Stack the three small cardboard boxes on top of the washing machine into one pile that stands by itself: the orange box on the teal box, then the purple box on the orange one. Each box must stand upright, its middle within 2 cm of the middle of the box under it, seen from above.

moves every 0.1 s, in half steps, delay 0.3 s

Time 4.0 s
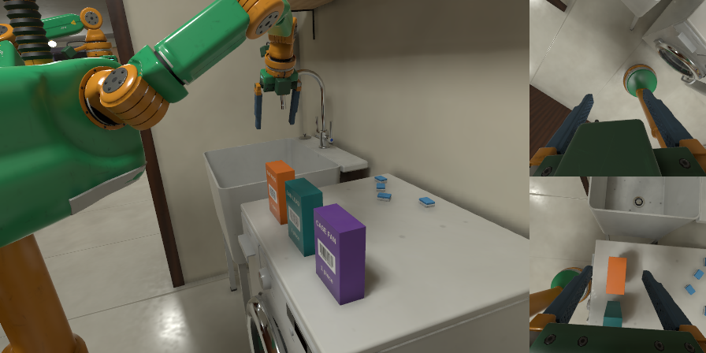C520 R503541456488591540596500529080e497480382 L389526480500600499588500452080e349478451

hold
R496500496
hold
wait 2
R500504498e498506504 L498504498e502506502
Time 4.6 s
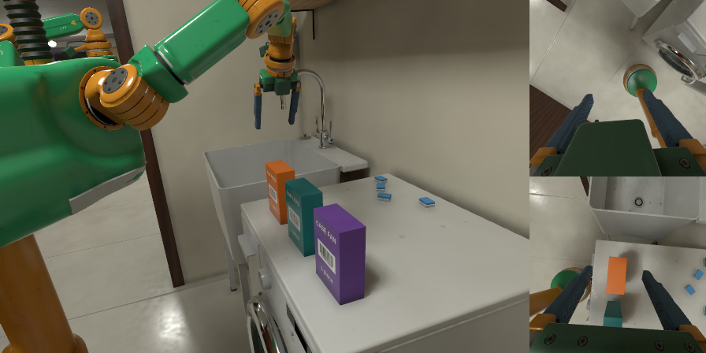C520 R503541456488591540596500529080e497480382 L389526480500600499588500452080e349478451

R500516498e498518504 L498518498e502518502
R498532498e500534504 L500534498e502532502
R498546498e502542502 L500546498e502540502
R498548498e500542502 L498546498e500542502
R498542496e500542502 L498542496e500542502
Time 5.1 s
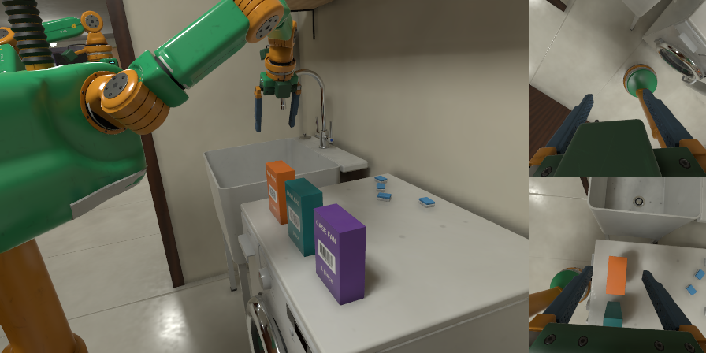C520 R503545456488591540596500529080e497484382 L389530480500600499588500452080e349482451

R498538496e500540502 L498538496e502540500
R498538496e500540504 L498538496e504538502
R498536498e500540504 L500538498e504538502
R498528498e498538504 L500528498e506534500
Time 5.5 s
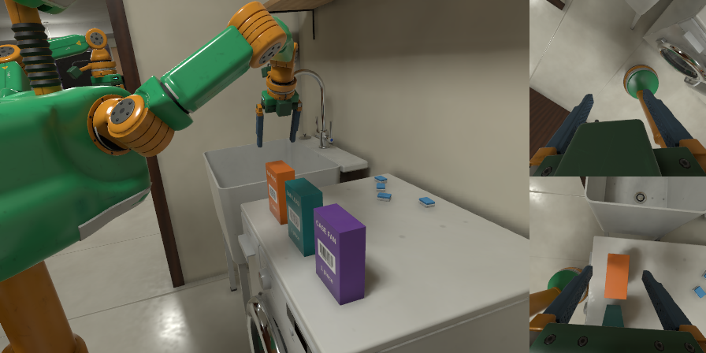C520 R503555456488591540596500529080e497493382 L389540480500600499588500452080e348491451

Re498522504 L500512498e506520498
hold
hold
hold
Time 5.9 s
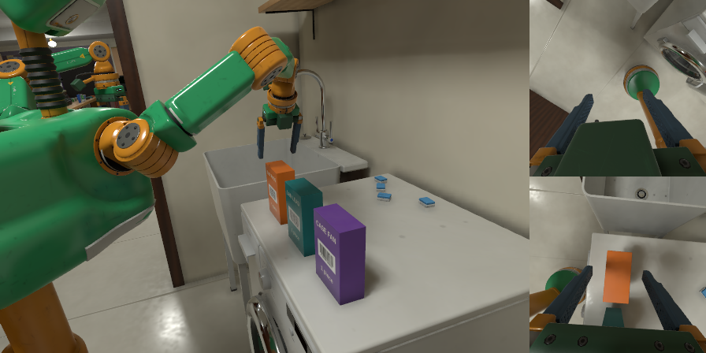C520 R503561456488591540596500529080e496500382 L389546480500600499588499452080e349498451

hold
R500518498
R500536498
R500556498
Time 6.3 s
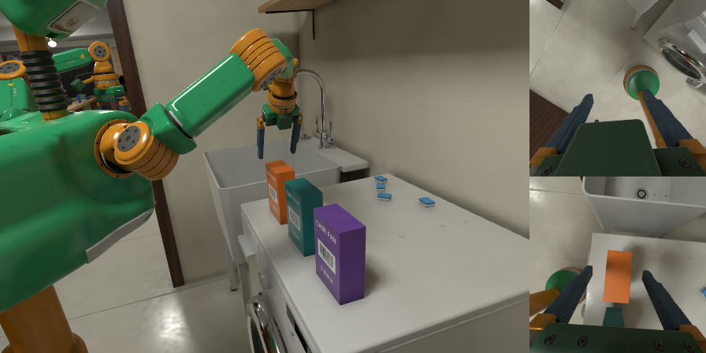C520 R503561456488591540596500529080e496500382 L389546480500600499588500452080e349498451

R500568498
R500572496
R500568496 L498500498
R500552498
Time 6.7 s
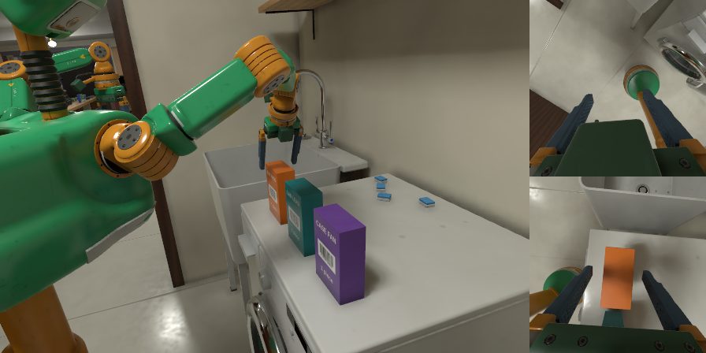C520 R503574456488591540596500529080e498504383 L389546480500600499588500452080e349498451

R500534498
R498516496
R498504496
hold
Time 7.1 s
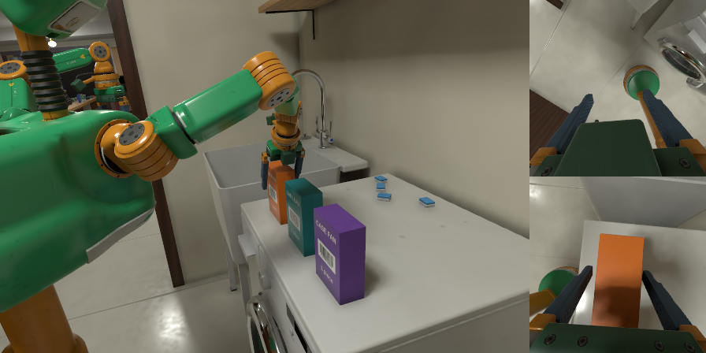C520 R503584456487591540596500529080e500509385 L389546480500600499588500452080e349498451

R498500498500500498465
hold
hold
R500498498
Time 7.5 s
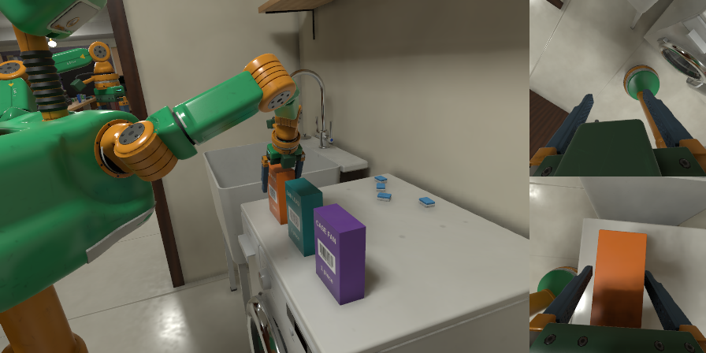C520 R503585455488591540596500529074e500509385 L389546480500600499588500452080e349498451

R500496498
R498478498
R498454496500500500493
R498428490500500500504
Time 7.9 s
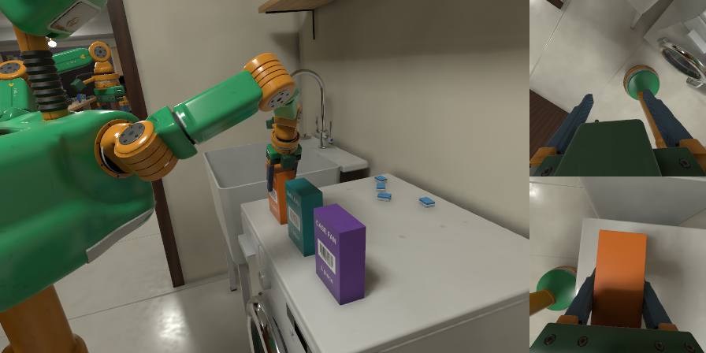C520 R503585455488591540596500529049e500509385 L389546480500600499588500452080e349498451

R500408486
R502398482
R503396478
R505406476
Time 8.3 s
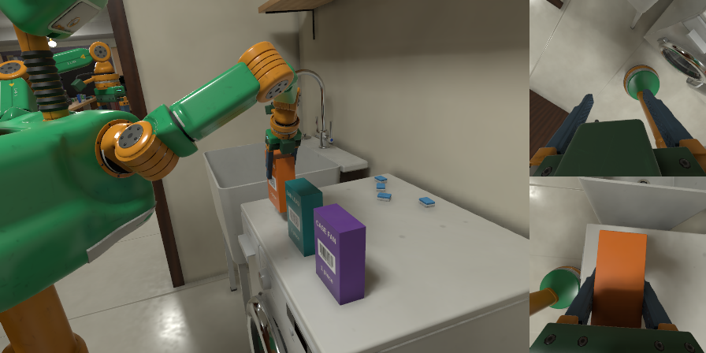C520 R503570454488591540596499529049e498502381 L389546480500600499588500452080e349498451

R505414478
R502434482500500500500
R500456486
R500478492
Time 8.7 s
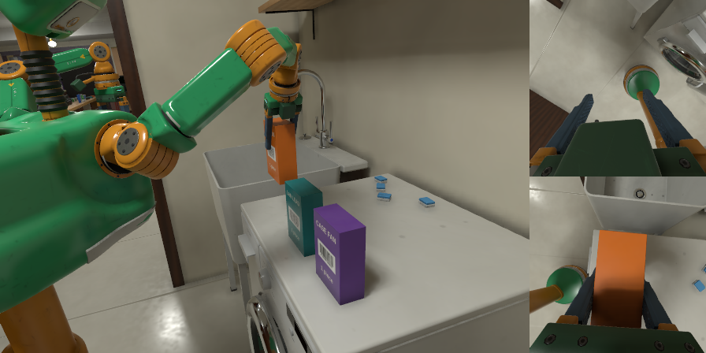C520 R505549450488591540596499529049e495496376 L389546480500600499588500452080e349498451

hold
R498498498
hold
R498498494
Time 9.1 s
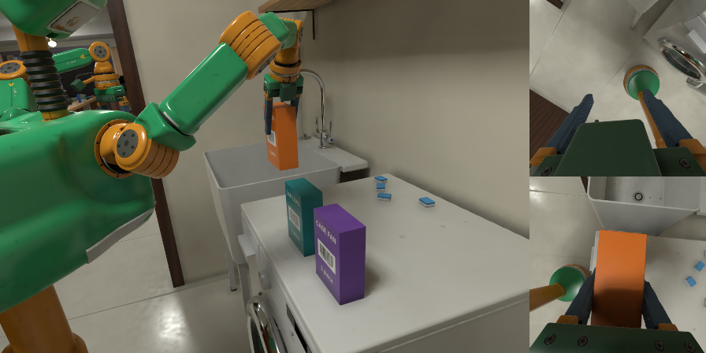C520 R505543448488591540596500528049e494495376 L389546480500600499588500452080e349498451

R503498480
R509500464
R516500440
R522500423500498502500
R524500415
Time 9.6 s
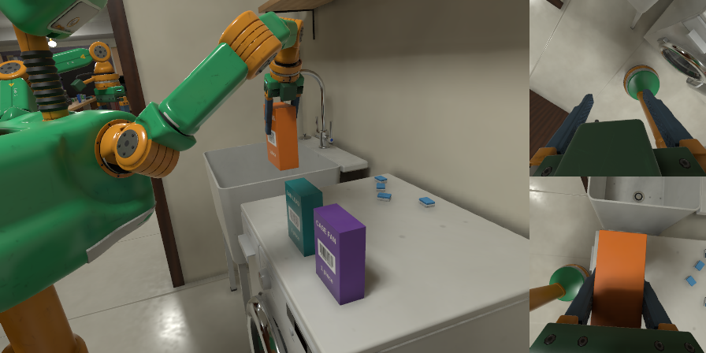C520 R506543446489591541596499528049e495495372 L389546480500600499588499452080e349498451

R522502417498498500500
R518504424e509536450
R514504438
R511510458
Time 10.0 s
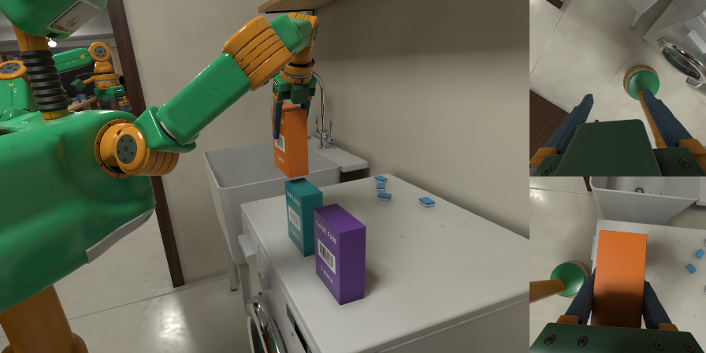C520 R511543429487590542596500529049e498501357 L389546480500600499588499452080e349498451

R505516476
R500516488
R498516496
R496510498
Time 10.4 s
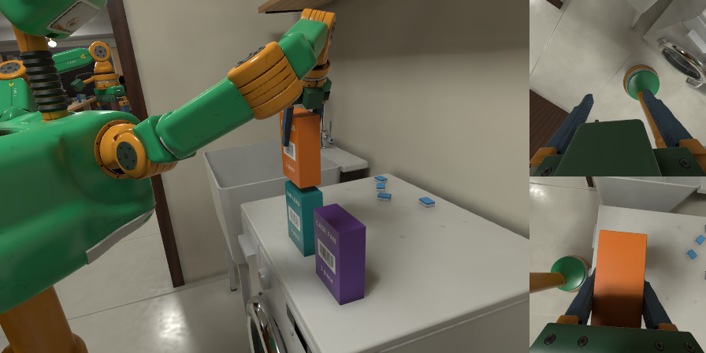C520 R515545418487590541596500530049e499507350 L389546480500600499588500452080e349498451

hold
hold
hold
R498502498500500502531
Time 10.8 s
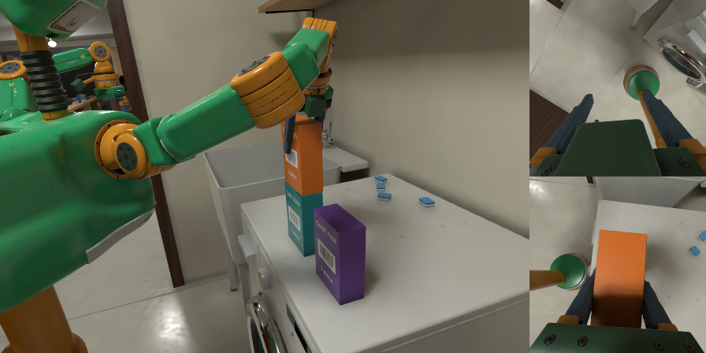C520 R515548417488591541596499530049e499509350 L389546480500600499588500452080e349498451

hold
hold
hold
R498492492
